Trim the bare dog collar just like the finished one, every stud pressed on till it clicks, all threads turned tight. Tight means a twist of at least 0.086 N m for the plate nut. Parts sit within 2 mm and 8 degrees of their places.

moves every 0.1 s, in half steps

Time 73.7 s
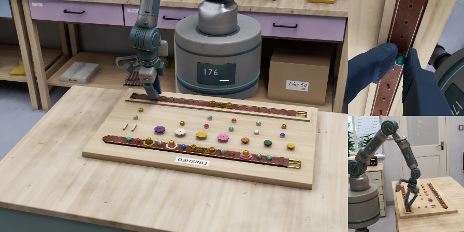C531 R478708645509594532526467591014e497561659

R501516504
R502512501
R502506501
hold
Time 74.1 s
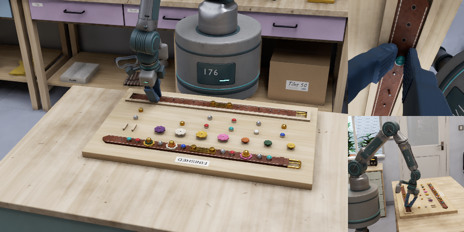C531 R478710645509594532525467591014e496563657

hold
R502498501500500500503
hold
R502496501
R501488502496500501500
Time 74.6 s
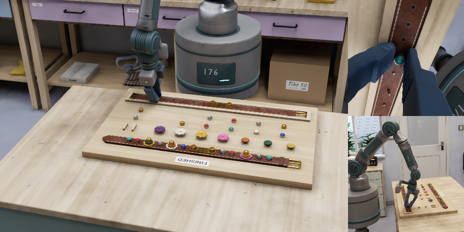C531 R478710645509594532525467591017e496563657

R501480502490500503500
R501476496485500504500
R499480488483500505500
R497488480
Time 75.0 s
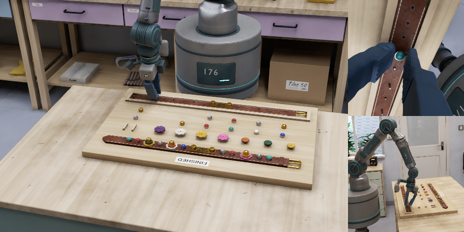C531 R478707644507597523526476593017e498558662

R495498483
R499510488
R501518498
R503524503498500501500
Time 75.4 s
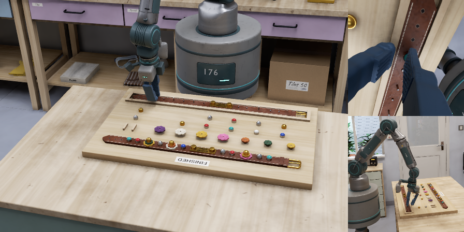C531 R477708641506597522526477594017e497559661

R502534508
R504534507
hold
hold
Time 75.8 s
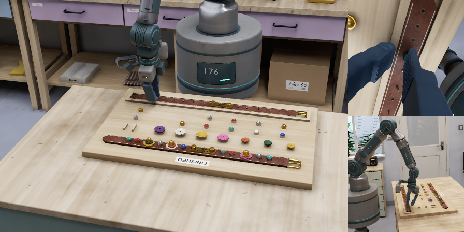C531 R477708641506597522526477594017e497560660

R504514505
R502494501
R508480498
R514468492498500501503
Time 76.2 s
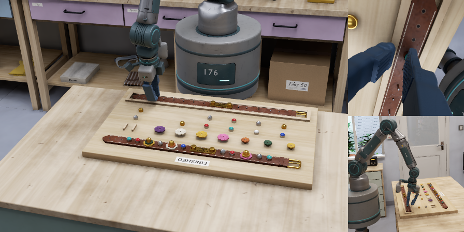C531 R477707640507597522526477594017e498559661

R528466480500498500500
R539472467502494501500
R555482450502488501500
R565488438504486499500
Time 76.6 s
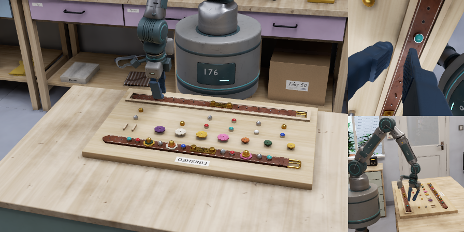C531 R484702634505597523523476595020e505556660

R575494432504484499500
R577496427504484499500
R579498428504484499500
R579498426504486497500
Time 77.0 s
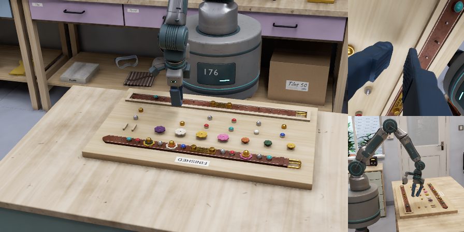C531 R499701620502596527512473596020e515559652

R578498427504486498500
R578500427502484498500
R570502434502484498500
R558506444504484498500
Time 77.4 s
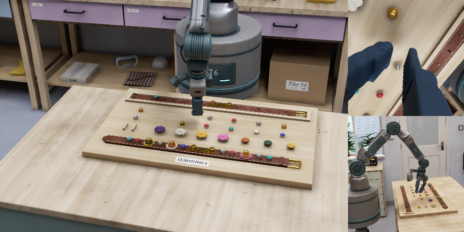C531 R514702605500595530501470595020e525565644

R544512460504484500500
R531514473502484500500
R519512485502488498500
R511508491502492498500
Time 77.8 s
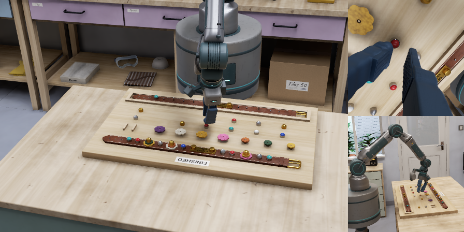C531 R521704598497595532491467594020e530570639

hold
R500500500500498500500
hold
hold
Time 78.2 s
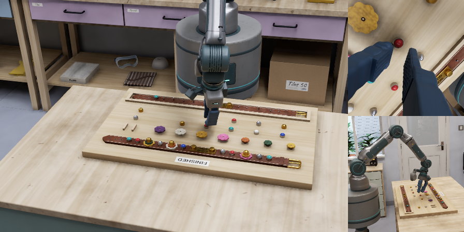C531 R521705597496594533489467594020e530571638

hold
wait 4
R487510504
R479522505
R479530505
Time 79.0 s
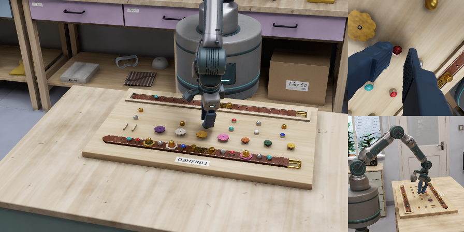C531 R519708598496594533489467594020e529573637

R489530505
R497530506
R501528504
R501518506
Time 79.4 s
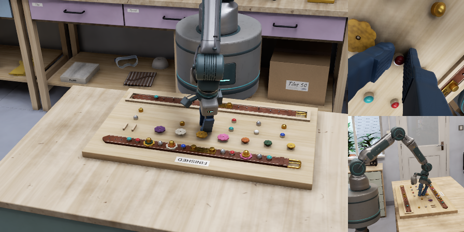C531 R518712597496595532489468594017e528576635

R501516508502500500495
hold
hold
hold
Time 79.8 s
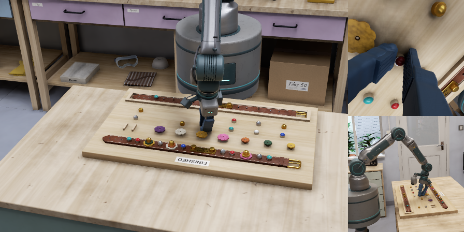C531 R518713598496594533489467594014e528576634

R501508506500500500500
R501498506
R499482508
R497462512
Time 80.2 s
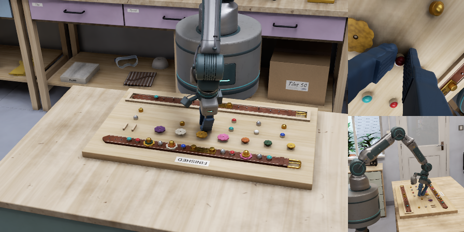C531 R518711598496594533489467594014e528575635

R490448517500502500500
R482450528500506500500
R468462545500510500500
R453474563500514500500
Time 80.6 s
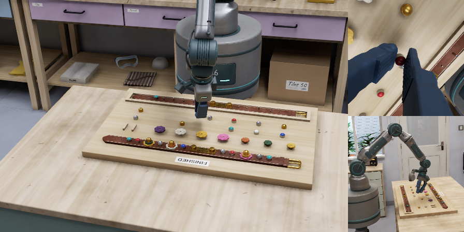C531 R513703605498594533494467594014e526568641

R441486579500518500500
R434492588500518500500
R433496592502518500500
R432498594502518500500
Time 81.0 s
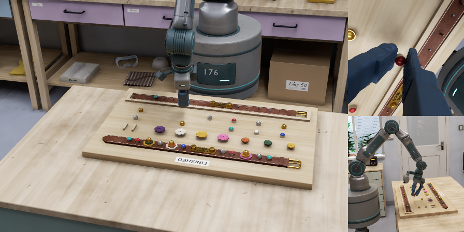C531 R500701622503594533506467594014e517561649

R435500588502518502500
R441504580500518502500
R454506563500518502500
R468510547500518500500
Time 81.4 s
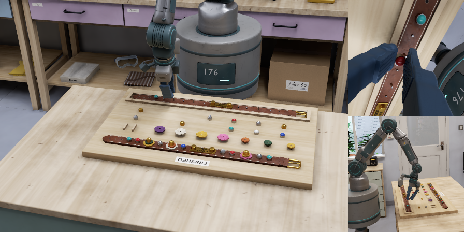C531 R489703637507595532518467593014e507558657

R481510530502516502500
R489508518502514502500
R494504512
R498500507500504500500
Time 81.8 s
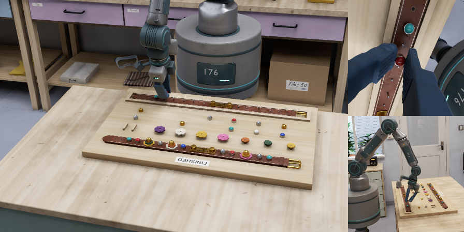C531 R487705640509594532525467591014e503559658

hold
hold
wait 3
R504498501
hold
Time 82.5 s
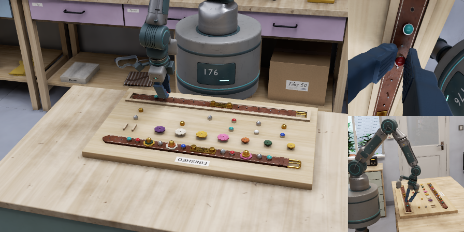C531 R487705640509594532526467591014e503559658

hold
R502496501
hold
hold
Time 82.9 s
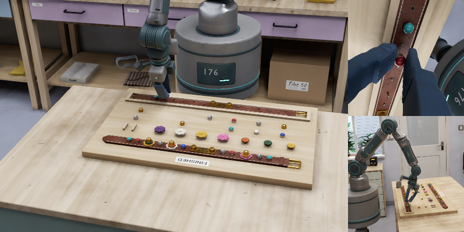C531 R487704640509594532526467591014e503559658

R493506512
R487516520
R487522520
R495522512
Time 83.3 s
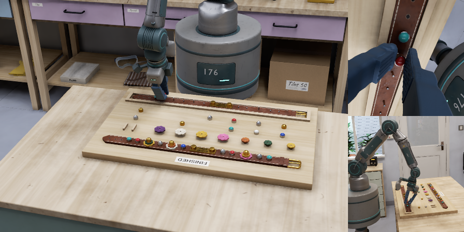C531 R485708643510594532526467591014e501561657

R501518504
R502512501
hold
hold
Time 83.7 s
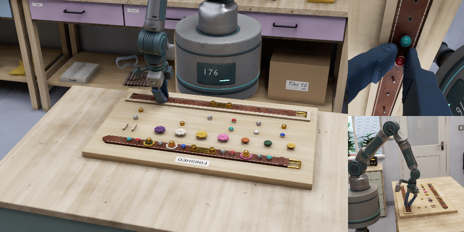C531 R485710643509594532526467591014e499563656

R502498501
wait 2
R502498501500500500503
hold
R502492501496500501500
R503482503492500502500
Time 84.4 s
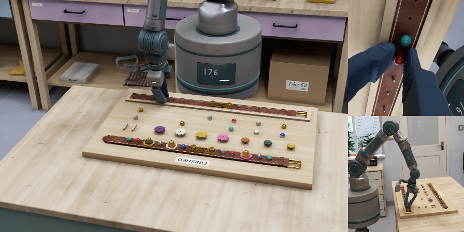C531 R485710643509595531526468591017e500562656

R502478499488500503500
R500476492485500504500
R498484484485500506500
R497494480
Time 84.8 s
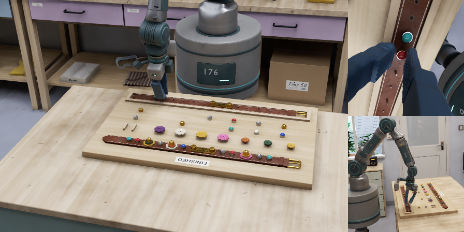C531 R484706641506597522527477594017e502557661

R498506484498500501500
R500514492
R502520501
R504528507
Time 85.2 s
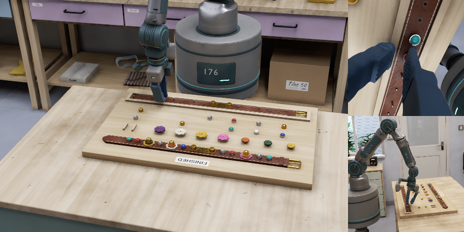C531 R484708639506597522527477594017e501559659

R504534507
R504534505
hold
hold
